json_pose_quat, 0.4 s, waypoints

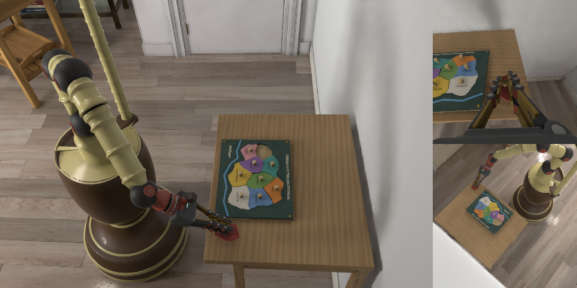R 691 2 85, 65 46 -60, 58 -82 0, 13. Camera 1145 -433 1239, -46 45 -77, 76 65 -8
{"arm": {"position": [0.691, 0.002, 0.085], "rotation": [0.135, -0.853, -0.270, -0.425], "gripper": 0.013}}

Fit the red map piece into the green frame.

{"arm": {"position": [0.652, 0.134, 0.088], "rotation": [0.034, -0.892, -0.073, -0.445], "gripper": 0.000}}
